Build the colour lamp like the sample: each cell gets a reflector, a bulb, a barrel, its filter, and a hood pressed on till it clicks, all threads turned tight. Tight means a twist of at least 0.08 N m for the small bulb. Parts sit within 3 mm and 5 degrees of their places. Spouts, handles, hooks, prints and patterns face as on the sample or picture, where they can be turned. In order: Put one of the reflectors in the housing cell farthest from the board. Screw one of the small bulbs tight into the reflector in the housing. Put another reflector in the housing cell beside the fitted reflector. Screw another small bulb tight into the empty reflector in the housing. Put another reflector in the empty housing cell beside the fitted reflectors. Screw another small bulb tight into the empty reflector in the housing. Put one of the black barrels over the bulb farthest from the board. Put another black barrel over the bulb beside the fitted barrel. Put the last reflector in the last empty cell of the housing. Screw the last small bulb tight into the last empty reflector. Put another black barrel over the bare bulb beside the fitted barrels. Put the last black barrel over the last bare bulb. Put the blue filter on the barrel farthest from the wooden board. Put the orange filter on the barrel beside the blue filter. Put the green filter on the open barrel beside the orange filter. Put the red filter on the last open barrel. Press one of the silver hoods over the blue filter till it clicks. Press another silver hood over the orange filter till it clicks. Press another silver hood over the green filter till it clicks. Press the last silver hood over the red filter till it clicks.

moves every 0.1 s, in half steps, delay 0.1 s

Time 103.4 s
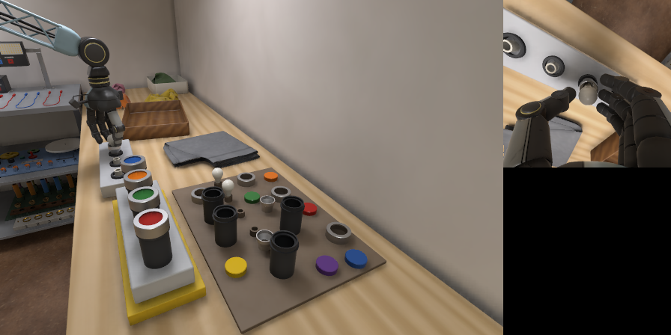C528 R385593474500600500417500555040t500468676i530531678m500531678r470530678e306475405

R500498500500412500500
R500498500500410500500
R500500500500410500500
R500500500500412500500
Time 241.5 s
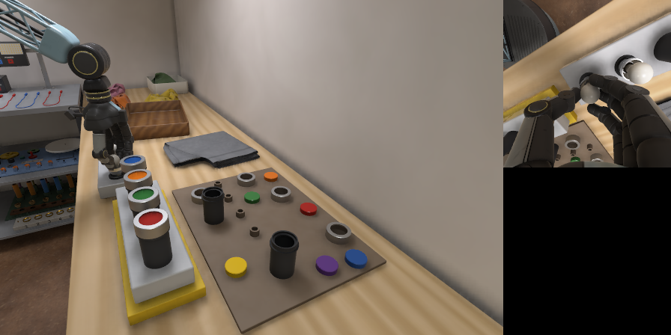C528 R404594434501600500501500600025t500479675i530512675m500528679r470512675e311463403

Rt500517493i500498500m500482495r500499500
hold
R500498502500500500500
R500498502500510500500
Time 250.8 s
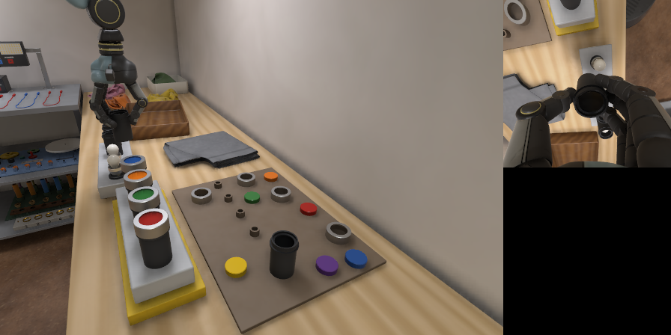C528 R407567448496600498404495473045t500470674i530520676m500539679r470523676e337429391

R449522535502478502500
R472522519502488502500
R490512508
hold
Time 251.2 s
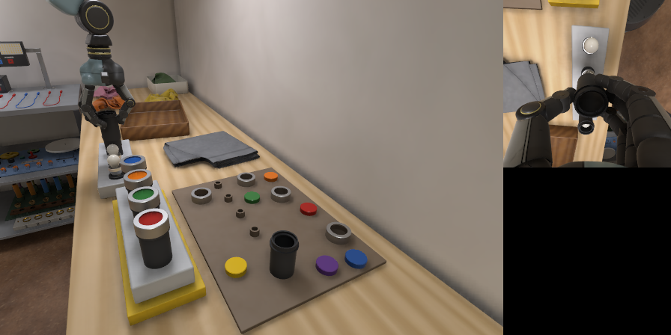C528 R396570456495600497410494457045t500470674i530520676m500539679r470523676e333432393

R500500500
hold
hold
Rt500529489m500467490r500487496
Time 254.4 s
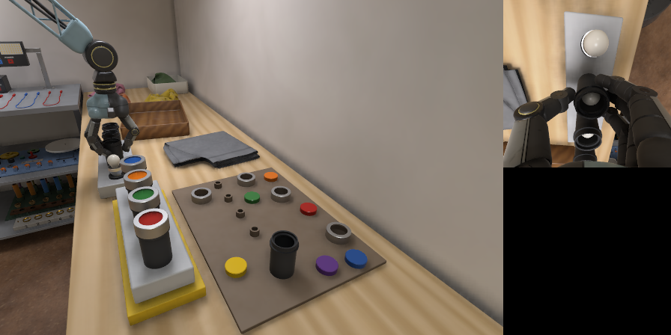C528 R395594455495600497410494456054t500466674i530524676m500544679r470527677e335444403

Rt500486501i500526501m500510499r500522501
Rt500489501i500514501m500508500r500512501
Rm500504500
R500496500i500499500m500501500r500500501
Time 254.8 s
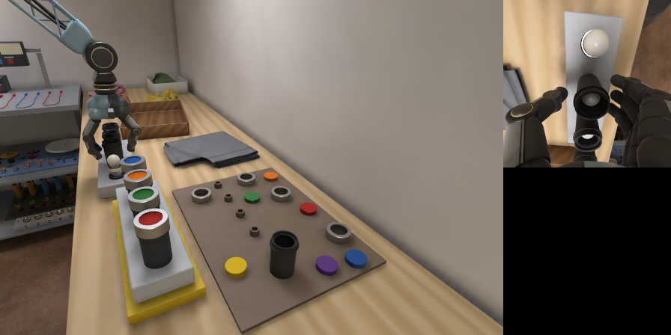C528 R395594455496600497410495456080t500451676i530550678m500555678r470549678e335444403

R500486500t500497500i500500501r500501500
R502472498i500501500m500499500
R505446497i500501500m500498500
R507422493
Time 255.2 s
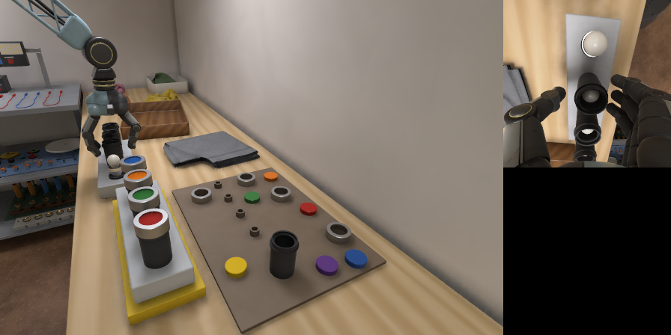C528 R395590455496600497410495456083t500448676i530550678m500555678r470550678e335443402

R519398485m500497500
R533388474m500497500
R554396459m500497500
R571418444500500498500
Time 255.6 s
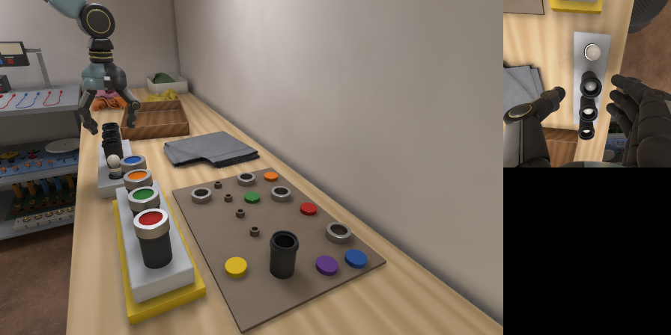C528 R400569451496600497410495456080t500448676i530550678m500552678r470551678e335431393

R590448431
R602474421m500499500
R607500418
R607514418498500498500e570488505
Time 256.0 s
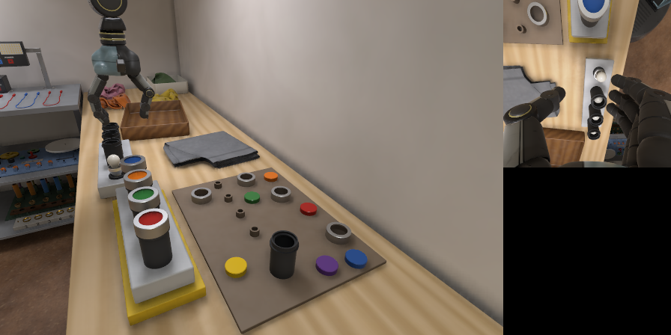C528 R419560437496600498410496456079t500448676i530550678m500551678r470551678e343422386

R605522418e574492509
R605522416e575498512
R605522418500500498500e577502514
R603524417
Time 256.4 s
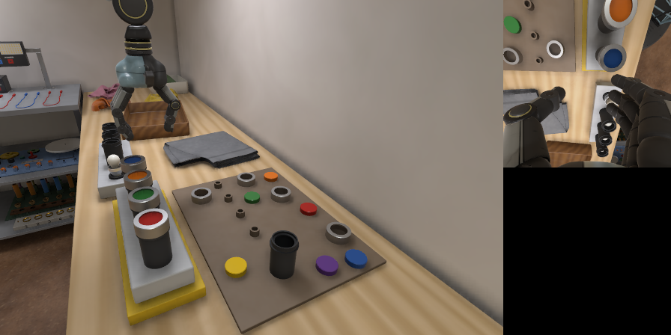C528 R440564419497600498410496456079t500448676i530550678m500550678r470551678e359420387

R605524418
R605524416500500498500
R605522416
R603522417
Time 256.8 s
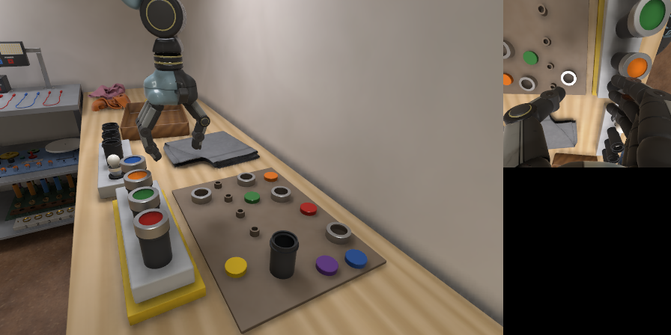C528 R462569402497600499410497456079t500448676i530550678m500550678r470551678e377421390

R605524418500502498500
R605526418501502496500
R605526418
R603526417
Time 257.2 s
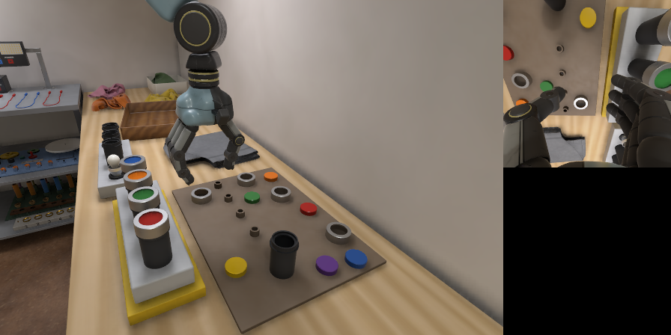C528 R483574385498600499410498456079t500448676i530550678m500550678r470551678e397425391

R603528417500500498500
R602530419
R600532419
R598534422501500496500
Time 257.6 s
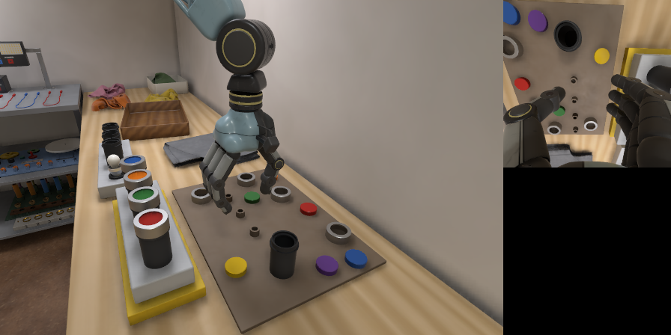C528 R504580368498600499410498456079t500448676i530550678m500550678r470551678e419432389

R586536432
R569536446e576534473
R545532464e555526480
R524524480e530518489
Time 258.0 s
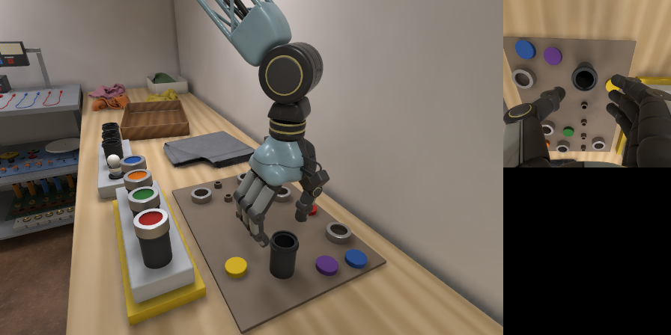C528 R520588355499600500410499456079t500448676i530550678m500550678r470551678e437441384

R507512493
R500504500
hold
hold
hold
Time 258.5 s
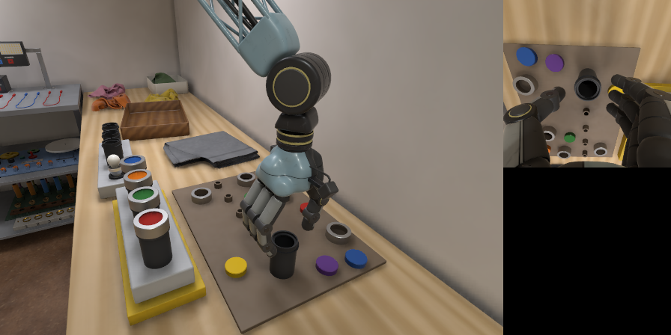C528 R523590354500600500410500456079t500448676i530550678m500550678r470551678e442444382

R498518500t500504500i500497500m500497500r500497500
R498536500t500507500i500493500m500493500r500493500
R498548500t500510500i500490500m500490500r500490500
R498546498t500511500i500489500m500489500r500489500
R498538500t500512500i500488500m500488500r500488500
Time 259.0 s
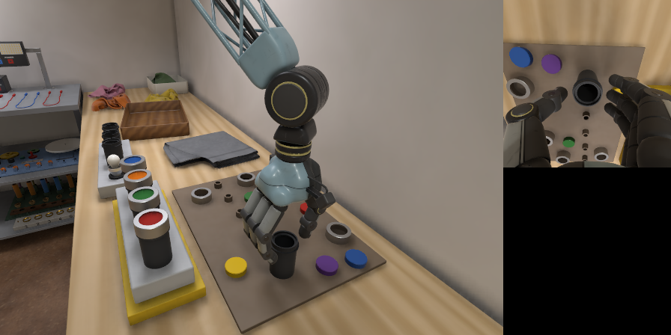C528 R522596353500600499410500456067t500453676i530545678m500545678r470545678e444447383

R500524500t500512500i500488500m500488500r500488500
Rt500512500i500488500m500488500r500488500
Rt500499500i500488500m500500499r500488500
R498502500t500506498i500498499m500495498r500498499
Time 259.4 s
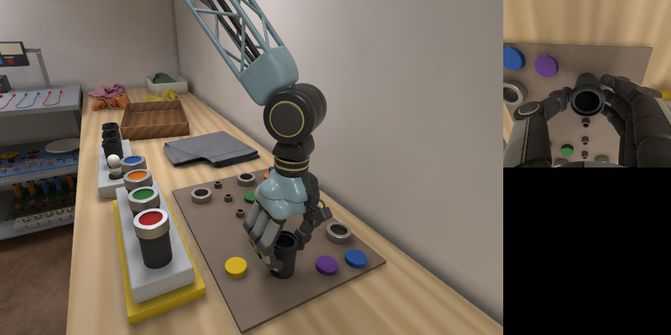C528 R522602353500600500410500456047t500464676i530530678m500535679r470531678e447450384

Rt500520493i500495497m500487496r500495497
Rt500532488i500490495m500480495r500490495
Rt500534486i500488495m500477494r500487495
Rt500531488i500489497m500471493r500488497
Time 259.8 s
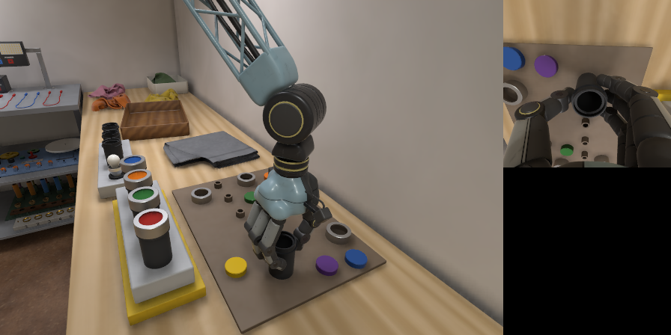C528 R522602353500600500410500456046t500469674i530523676m500538678r470523676e447450384

Ri500489497m500469492
Rr500490497
hold
R500498500
R500488500
R495472503
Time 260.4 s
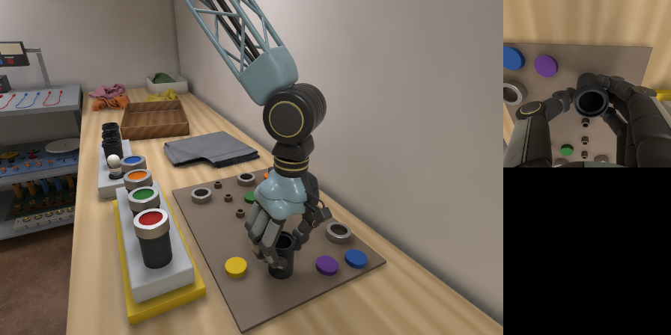C528 R522602353500600500410500456045t500470674i530521676m500539679r470521676e446450384

R484446511
R468424520
R446410539
R423410553500500502500
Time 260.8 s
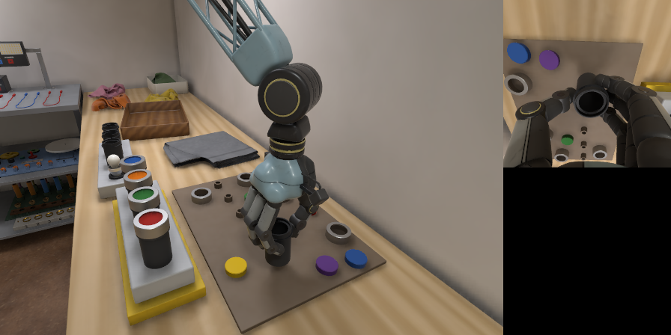C528 R519592356500600500410500456045t500470674i530521676m500539679r470521676e439443384

R408420567
R399432571
R397442573497500504500
R397450573
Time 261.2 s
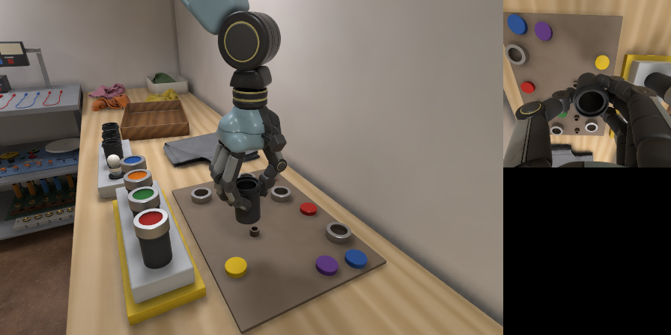C528 R501575368500600500410500456045t500470674i530521676m500539679r470521676e417429386

R399456571e397458495
R399460571
R400464569499500504500e410462479
R399468571e415466476
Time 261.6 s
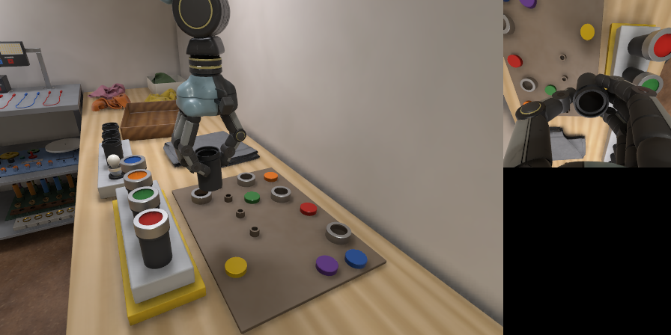C528 R481566382499600499410499456045t500470674i530521676m500539679r470521676e395420385

R399470571
R399470573
R397474573499500504500
R395476574
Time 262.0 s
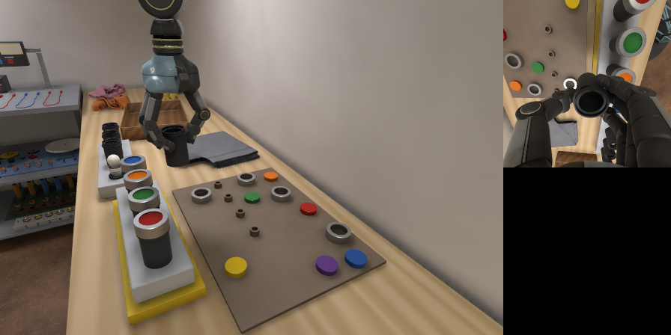C528 R460559397498600498410498457045t500470674i530521676m500539679r470521676e376414381

R393478574t500528490m500467491r500491497
R388482577500500502500
R386488579
R386498581499500504500
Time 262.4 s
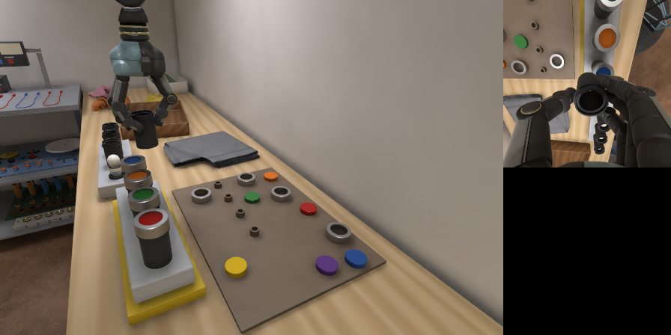C528 R438555413497600498410496457045t500471674i530520675m500539679r470520676e359412377

R388508579
R395526574e451520511
R407544564
R432562549502500502500
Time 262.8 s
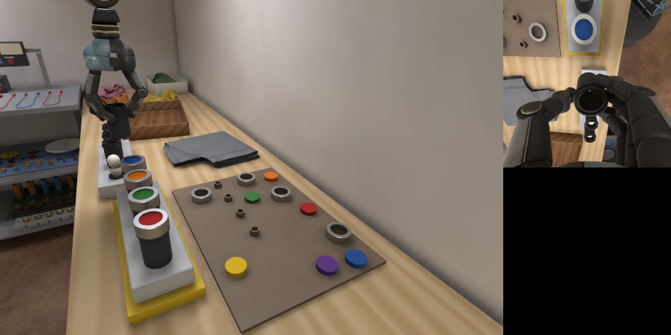C528 R415556429496600497410495457045t500470675i530520675m500539679r470520676e345415377

R458568531
R481558515
R495536503502500502500
R500516498
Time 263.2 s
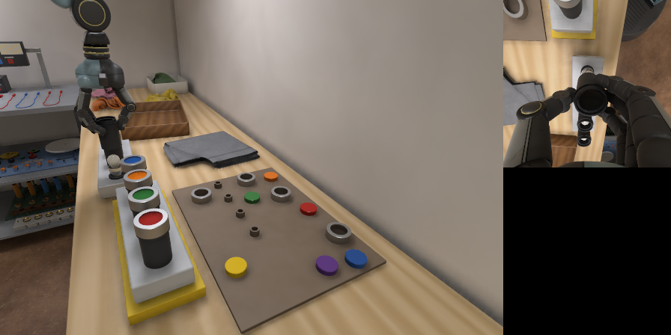C528 R404569436495600497410495457045t500470675i530520675m500539679r470520676e340422385

hold
hold
hold
R502500500
hold
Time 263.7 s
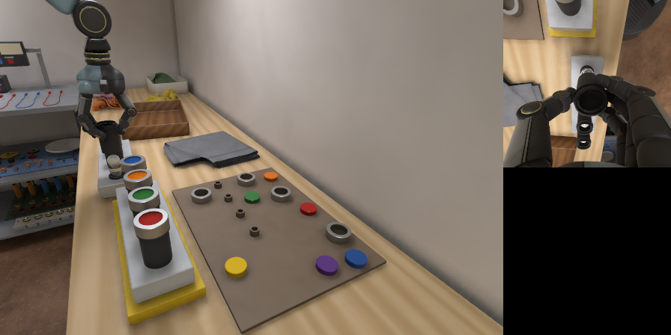C528 R404571436495600498410494457045t500470675i530520675m500539679r470520676e341423386

hold
R500510498
R500522498
R500538498
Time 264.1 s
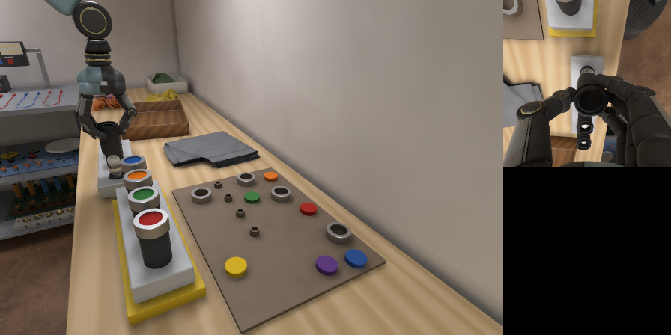C528 R404572436495600498410494457045t500470675i530520675m500539679r470520676e341423386

R500548500500500498500
R500554500
R500552500
R500546500
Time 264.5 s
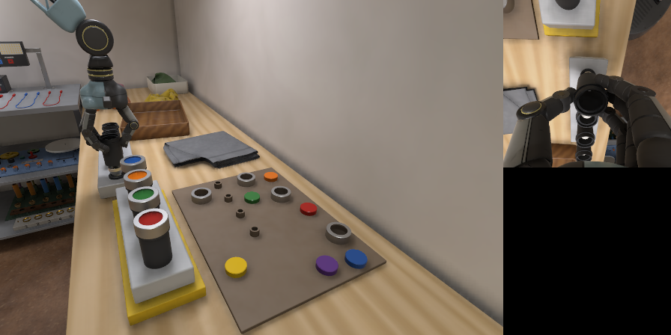C528 R404582436496600498410495457045t500470675i530520675m500539679r470520676e342428392

R500538500i500492498m500467490
R500532500
R500526500
R500522500
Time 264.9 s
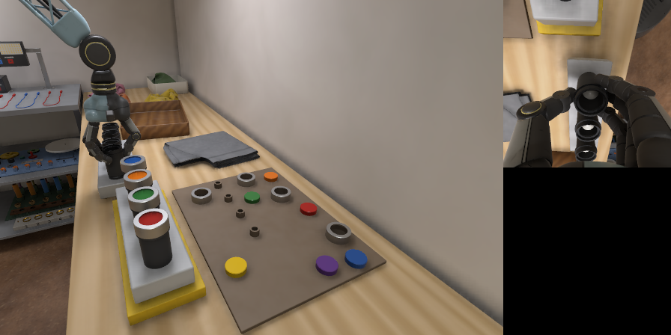C528 R404590436495600498410495457045t500470675i530520676m500539679r470520676e344433397

R500518500
R502522500
R502520500
R502520502t500530487i500492497m500473493
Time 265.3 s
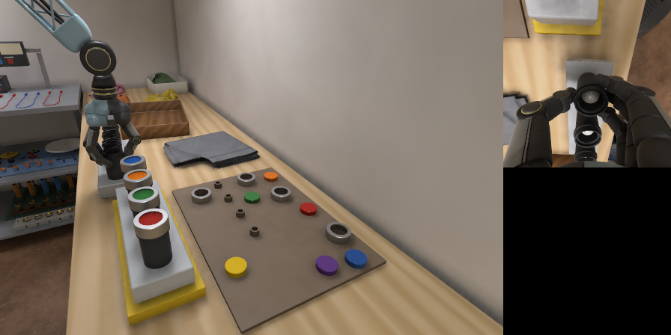C528 R404593436495600498410495457045t500471674i530520676m500539679r470520675e344435399

hold
hold
hold
R500522502
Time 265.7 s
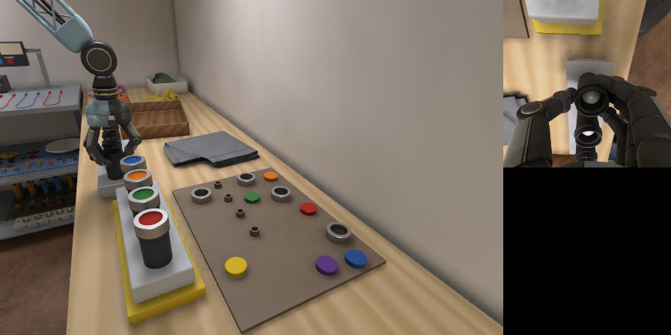C528 R404593436495600498410494457045t500472674i530521675m500540679r470521675e345435399

R500526502
R500528500
R498532500
hold
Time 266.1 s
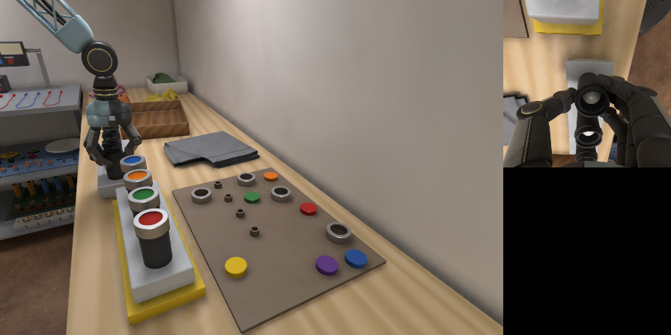C528 R404593436494600498410494457044t500473673i530521675m500541678r470522675e345435400

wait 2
R498522500
R498510500
R498488500
R498462500
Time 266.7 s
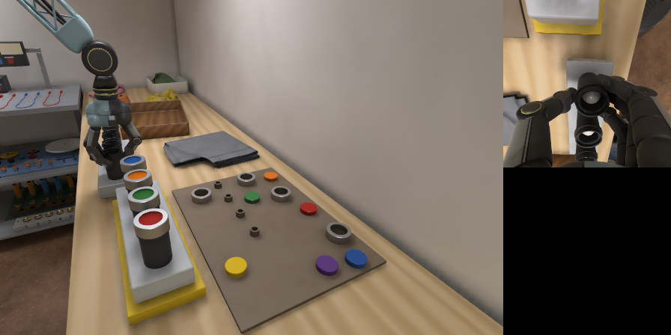C528 R404593436494600498410494457045t500472673i530522675m500541678r470522675e345435399

R500434500
R502418500
R500426500
R500438502
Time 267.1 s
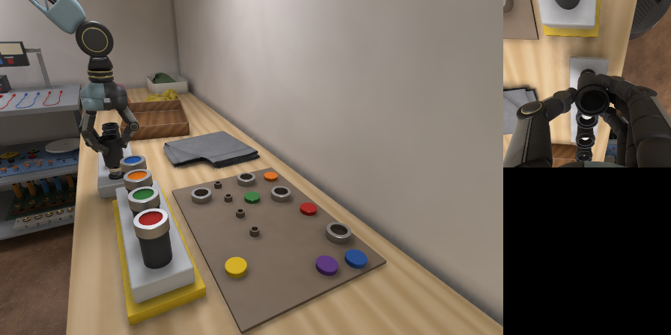C528 R404580436495600498410495457045t500473673i530522676m500541679r470522676e342428392

R500454500
R500468500
R502486500
hold
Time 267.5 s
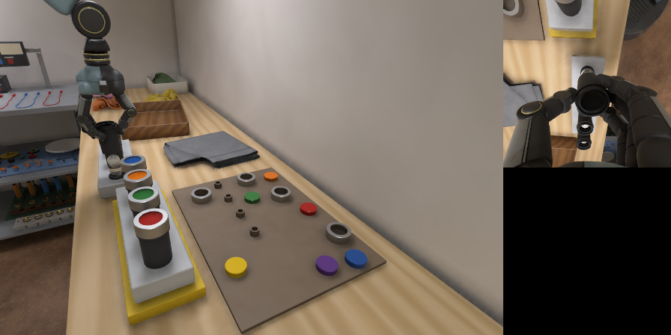C528 R404571436496600498410495457045t500473673i530522676m500541679r470522676e340423386

hold
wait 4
R500512500499500504500
R500526500499500506500
R502540498
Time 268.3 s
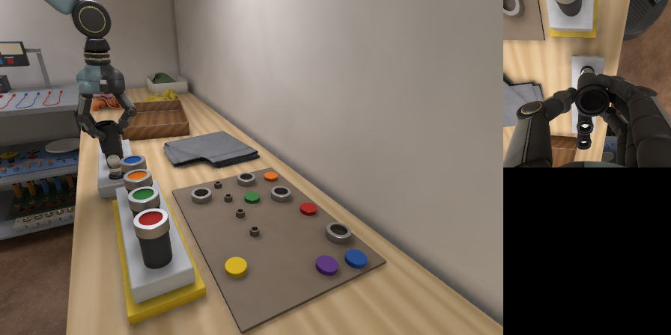C528 R404572436495600498410494457045t500473673i530522676m500541679r470522676e341423387

R502548498500500502500
R500552498
R502552500
R500546500
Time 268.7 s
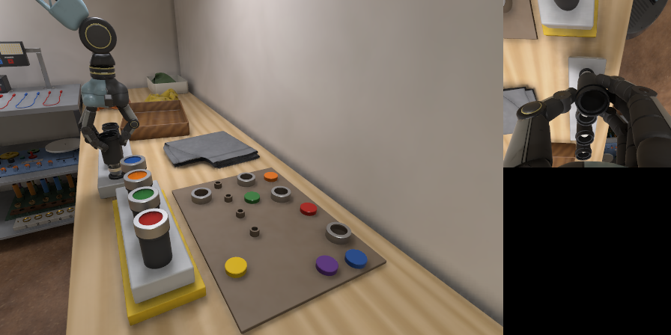C528 R404581436493600497410492457045t500473673i530522676m500541679r470522676e343428393

R500540500
R500532500500500500500
R500526500
R500522500
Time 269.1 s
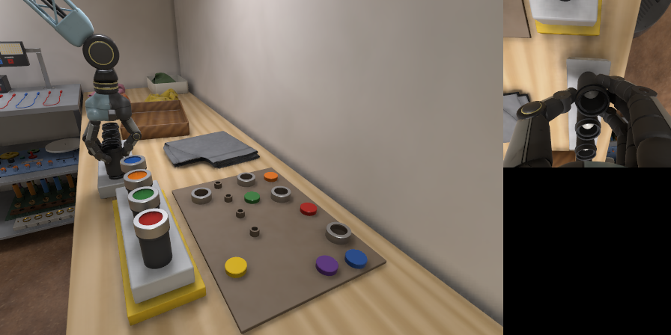C528 R404590436493600497410492457045t500473673i530522676m500541679r470522676e345433398

R500520500
R500520500
R500520500
R500520500
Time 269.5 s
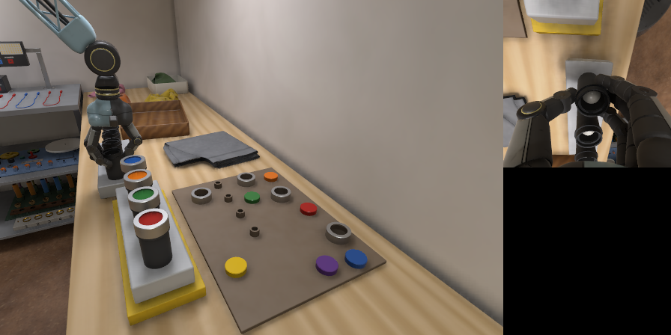C528 R404593436492600497410492457045t500473673i530522675m500541679r470522676e346435400

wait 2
R500522500
R500526500
R498530500
R498532500
hold
